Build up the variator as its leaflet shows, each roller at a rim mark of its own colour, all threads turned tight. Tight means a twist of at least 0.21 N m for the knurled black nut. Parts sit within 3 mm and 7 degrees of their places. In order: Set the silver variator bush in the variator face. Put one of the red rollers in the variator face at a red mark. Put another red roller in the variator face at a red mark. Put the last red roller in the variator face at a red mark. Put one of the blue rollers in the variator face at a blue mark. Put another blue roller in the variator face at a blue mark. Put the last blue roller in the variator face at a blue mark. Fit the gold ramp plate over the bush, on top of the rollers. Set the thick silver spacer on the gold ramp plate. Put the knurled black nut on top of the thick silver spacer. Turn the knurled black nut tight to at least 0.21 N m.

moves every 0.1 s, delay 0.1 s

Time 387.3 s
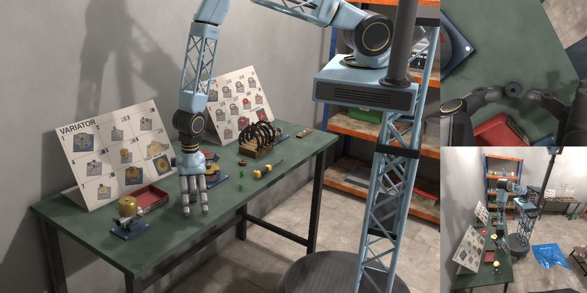C525 R473704585500600499519499402043t500466658i530625657m500532660r470624657e505526611

R500504499
R500506499
R500505500
R500505500
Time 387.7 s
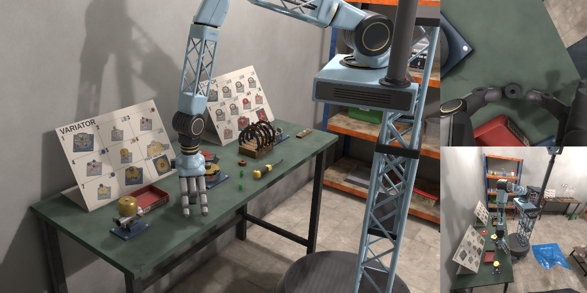C525 R473705584500600499519499402043t500466658i530625657m500532660r470624657e504528611

R500505500
R500505500
R500505500
R500505500
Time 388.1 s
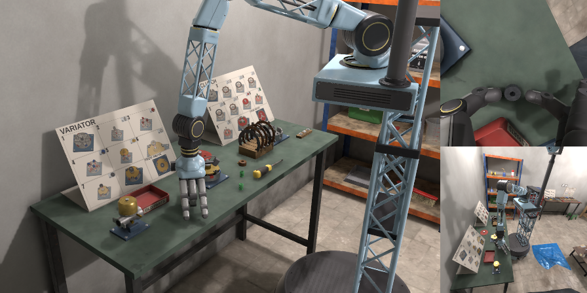C525 R473707584500600499519499402043t500466658i530625657m500532660r470624657e504530611

R500505501
R500504501
R500503500
R500502500
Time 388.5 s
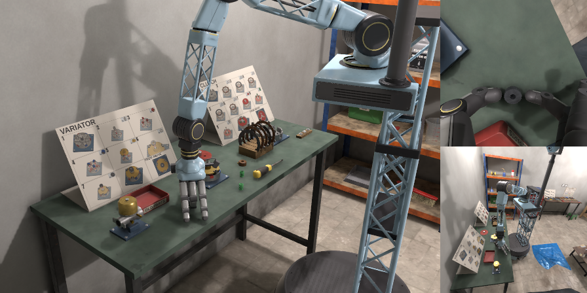C525 R473709584500600499519499402043t500466658i530625657m500532660r470624657e503531610

R500502500
R500502500
R500500500
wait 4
Rt500500499
Rt500502500m500499500
Rt500506500m500495500
hold
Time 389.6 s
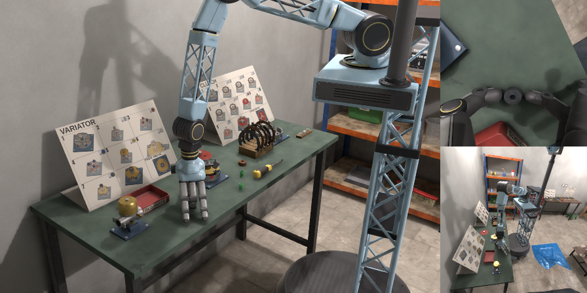C525 R473710584500600499519499402042t500466658i530625657m500532660r470624657e503532610

Rm500495500
Rt500503500m500495500
Rm500495500
Rt500503500m500495500
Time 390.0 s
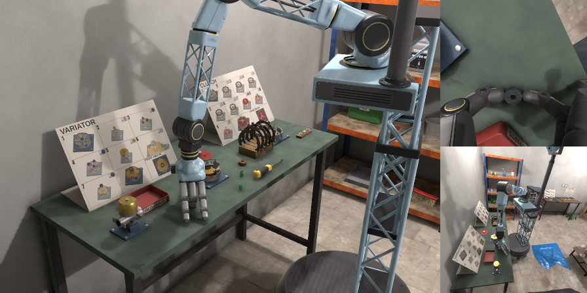C525 R473710584500600499519499402031t500472658i530625657m500526660r470624657e503532610

Rt500499500m500499500
Rt500501499i500498501m500496498r500498502
Rt500503497i500494505m500493496r500493506
Rt500505498i500492506m500491496
R500497500i500492506r500492506
